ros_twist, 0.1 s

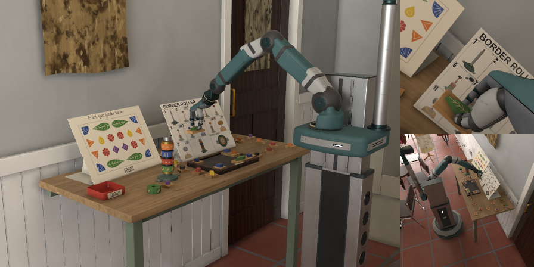R 85 -663 167, 4 -1 -100, -4 -100 1, 9, tips 15 29 125, 15 63 126, 7 44 65. Base. Camera 1850 888 674, -74 -64 -23, -65 76 0

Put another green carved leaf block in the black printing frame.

twist: {linear: {x: 0.000, y: 0.000, z: 0.000}, angular: {x: 0.00, y: 0.00, z: 0.00}}
gripper: {position: 0.000}
thumb: {thumb_x: 0.000, thumb_y: 0.000, thumb_z: 0.000}
index: {index_x: 0.000, index_y: 0.000, index_z: 0.000}
middle: {middle_x: 0.000, middle_y: 0.000, middle_z: 0.000}
cmd_vel: {linear: {x: -0.091, y: 0.000}, angular: {z: 0.00}}
